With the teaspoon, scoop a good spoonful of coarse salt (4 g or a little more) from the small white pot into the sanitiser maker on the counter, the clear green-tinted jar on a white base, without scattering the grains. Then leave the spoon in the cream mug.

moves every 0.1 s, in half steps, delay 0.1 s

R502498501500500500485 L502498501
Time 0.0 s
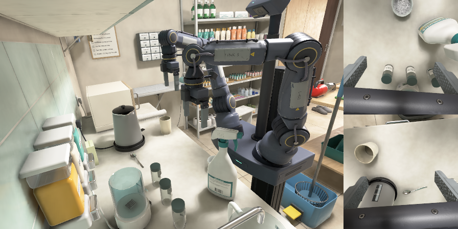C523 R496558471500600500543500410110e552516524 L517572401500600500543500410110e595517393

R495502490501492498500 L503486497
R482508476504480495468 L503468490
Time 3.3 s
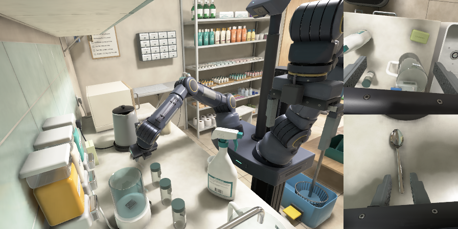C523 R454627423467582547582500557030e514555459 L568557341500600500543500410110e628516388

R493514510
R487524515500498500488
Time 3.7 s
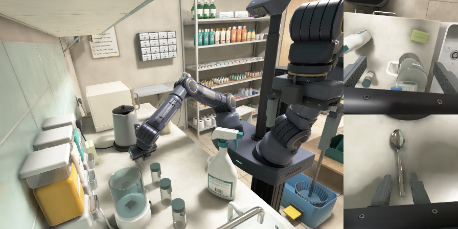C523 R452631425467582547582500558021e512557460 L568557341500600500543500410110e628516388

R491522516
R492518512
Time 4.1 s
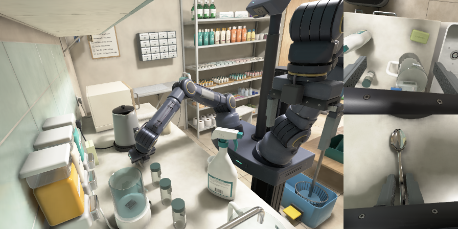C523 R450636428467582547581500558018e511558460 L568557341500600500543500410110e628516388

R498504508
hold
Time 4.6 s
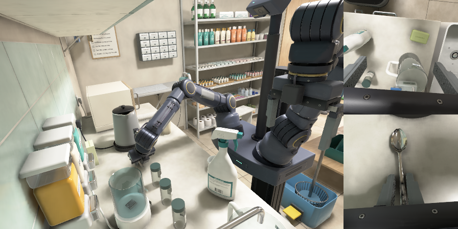C523 R450636428466582546581500559017e511558461 L568558341500600500543500410110e628516388

hold
hold
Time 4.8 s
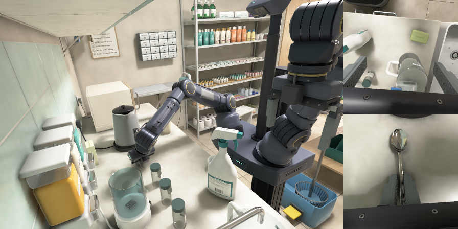C523 R450636428466582546581500559007e511558461 L568558341500600500543500410110e628516388

R500504506
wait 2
R514482502499498498500
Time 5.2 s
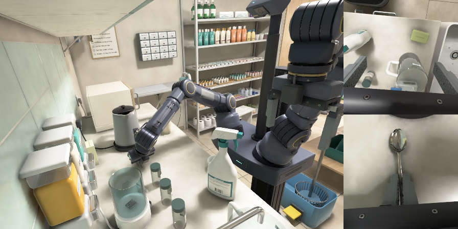C523 R450636428466582546581500559006e511558461 L568557341500600500543500410110e628516388

R530460498497498497500
R553438488490496493500
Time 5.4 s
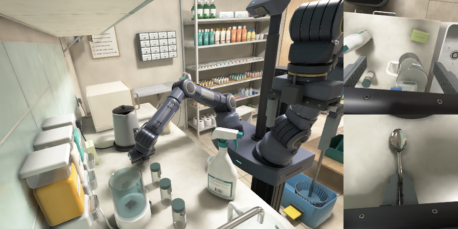C523 R451634428467583546581500559006e512554462 L568558341500600500543500410110e628516388

R573434484483494487500
R584436483480492484500e519438549
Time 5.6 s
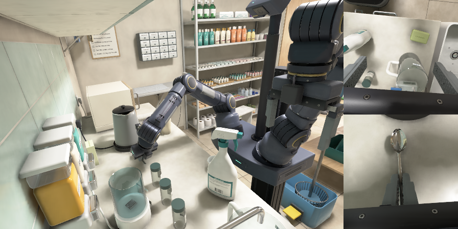C523 R458627426469586541579500561006e515547467 L568557341500600500543500410110e628516388

R593444481480492482500e519446551
R597450480478492481500
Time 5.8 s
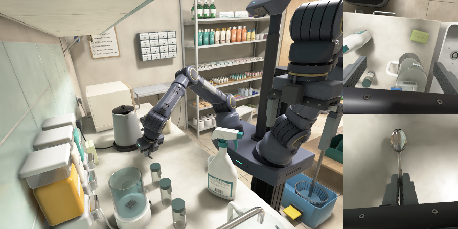C523 R467621424472590533577500563006e517540472 L568557341500600500543500410110e628516388

R602454479477492479500
R604460478478490477500
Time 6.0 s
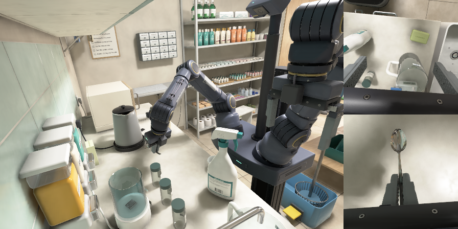C523 R478615422478594525575500566006e520535478 L568557341500600500543500410110e628516388

R607464477478490477500
R609466477476490476500
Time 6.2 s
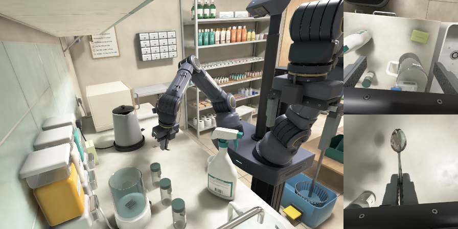C523 R489612419485598516573500569006e522531482 L568557341500600500543500410110e628516388

R609470477476490474500
R610472478476490474500
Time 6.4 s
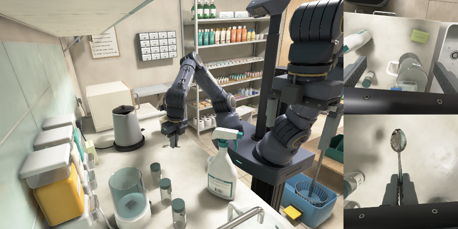C523 R500608417493599507570500571006e524529487 L568557341500600500543500410110e628516388

R613476476475488472500
R609480477477488472500
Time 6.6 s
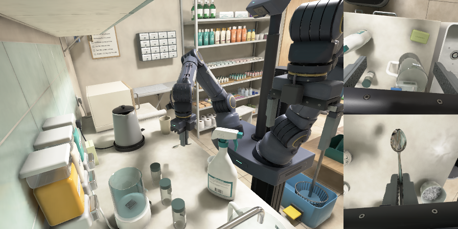C523 R512605414502600498567500574006e525527491 L568557341500600500543500410110e628516388

R600484479480490476500
R577488485485494481500
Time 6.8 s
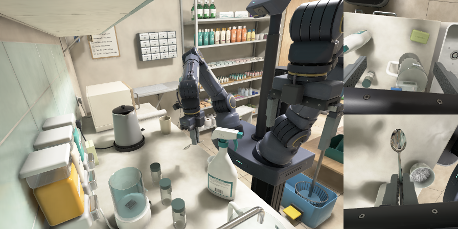C523 R524604412512599491564499577006e526526493 L568557341500600500543500410110e628516388

R553492490489496487500
R526496495494498492500
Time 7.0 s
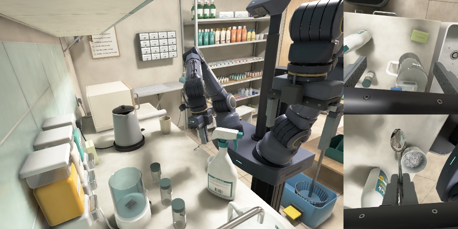C523 R531602410518597486562500578006e526525494 L568557341500600500543500410110e628516388

hold
hold
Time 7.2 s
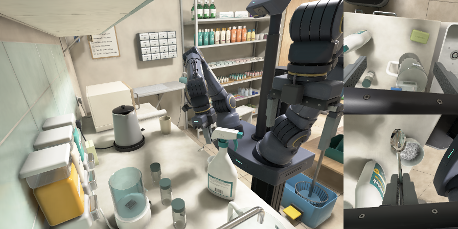C523 R533602409521597485562499579006e526525494 L568557341500600500543500410110e628516388

hold
hold
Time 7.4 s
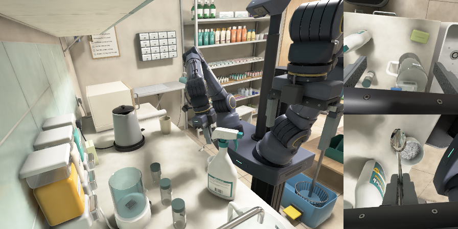C523 R533602409521597485562499579006e526525494 L568557341500600500543500410110e628516388

R528498496493496494500
R557498489489494487500
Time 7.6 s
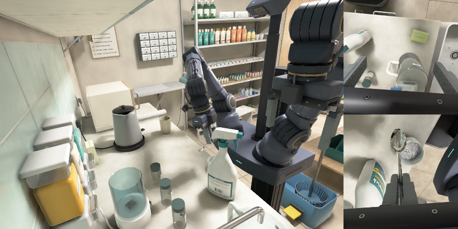C523 R536602409523596483561500579006e526526494 L568557341500600500543500410110e628516388

R575500484487494482500
R578506481485492479500
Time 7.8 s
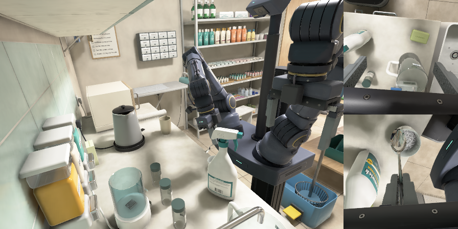C523 R544602407529593479559499581006e526526494 L568557341500600500543500410110e628516388

R548520493482494476500
R511534505481498474500
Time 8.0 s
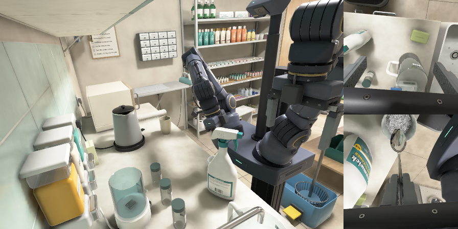C523 R550604405538589475557500582006e523527495 L568557341500600500543500410110e628516388

R491540510481500474500
R491542510483500479500
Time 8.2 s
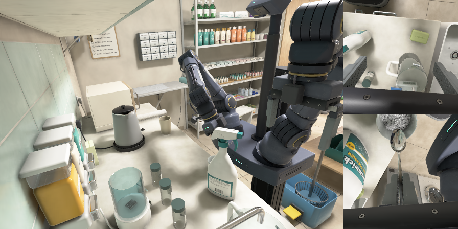C523 R549609406546583468557500582006e518531497 L568557341500600500543500410110e628516388

R496536507491500487500
R501526502499502498500
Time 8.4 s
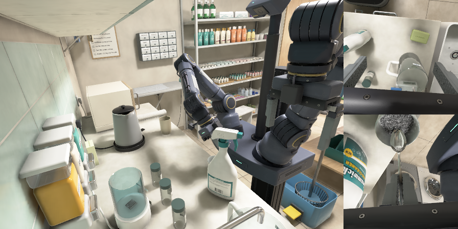C523 R548613407551579465557500582006e514535499 L568557341500600500543500410110e628516388

R507518498507500510500
R509514496515500521500
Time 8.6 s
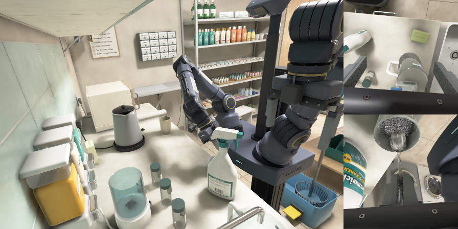C523 R548615406549581467557500582006e514534497 L568557341500600500543500410110e628516388

R510512495518500526500
R510512495519500528500
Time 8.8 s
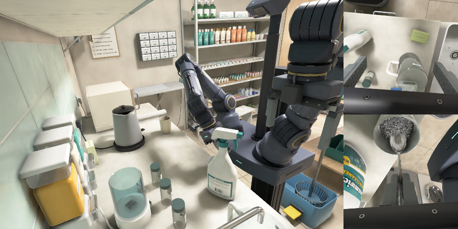C523 R550617406541587472557500582006e519531492 L568557341500600500543500410110e628516388

R512516495521500529500
R510516495521500529500
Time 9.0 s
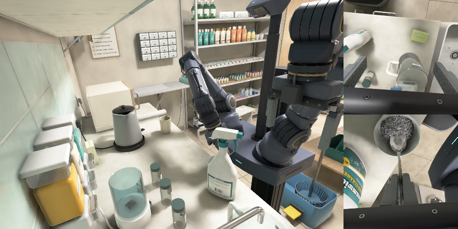C523 R551618405531593480557499582006e524529486 L568557341500600500543500410110e628516388

R507518498520500531500
R506518500520500531500
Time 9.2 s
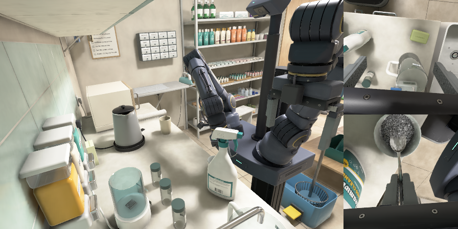C523 R551620404520597487557499582006e529527480 L568557341500600500543500410110e628516388

R504518501520500531500
R499520504520500531500
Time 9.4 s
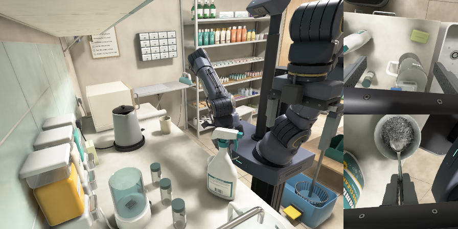C523 R552623404509599495557499582006e534527475 L568557341500600500543500410110e628516388

R496518505522500531500
R496514505522500531500
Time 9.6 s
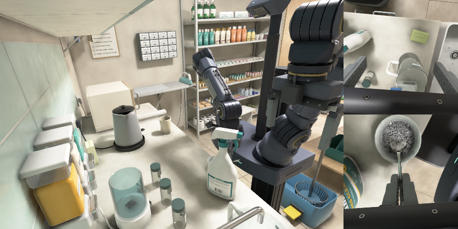C523 R551625404497600503557499582006e539527469 L568557341500600500543500410110e628516388

R501510502522500531500
R506508500522500531500
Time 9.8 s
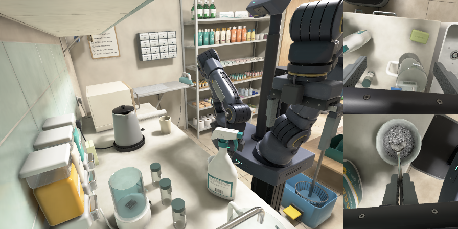C523 R551626404486598511557499582006e544528463 L568557341500600500543500410110e628516388

R506506500522500531500
R506504500520500531500
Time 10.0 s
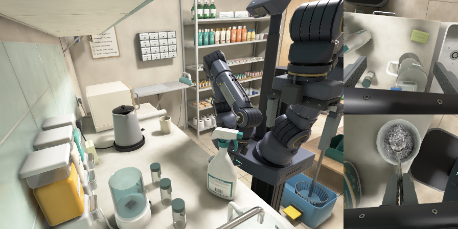C523 R552627404474595520557499582006e550530457 L568558341500600500543500410110e628516388

R504500499518500532500
R504496499515500534500
